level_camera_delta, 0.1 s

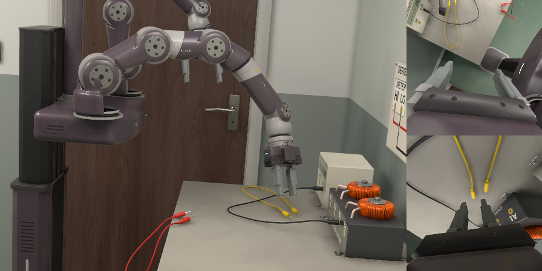R 261 493 1694, 14 91 -39, 93 2 38, 31. L 15 230 1983, 12 93 -33, -97 5 -23, 94. Base. Camera 560, 1 20 98, 100 -6 0

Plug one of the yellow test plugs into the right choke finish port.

R501513495500501500492 L500500500500500500500 B500500500
